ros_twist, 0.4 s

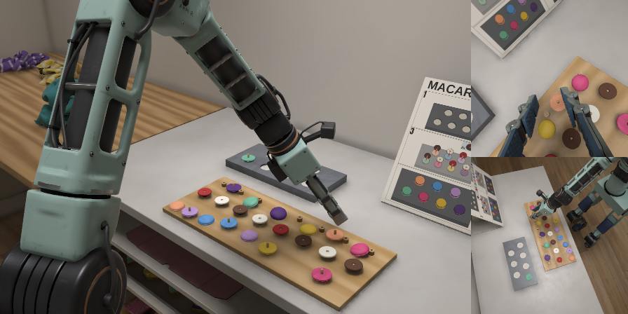R 584 -134 880, 35 -42 -83, -78 -62 -1, 43. Camera -259 -383 1421, 78 43 -44, 47 -88 -3

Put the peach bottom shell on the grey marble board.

twist: {linear: {x: -0.011, y: -0.019, z: -0.027}, angular: {x: 0.00, y: 0.00, z: -0.03}}
gripper: {position: 0.043}
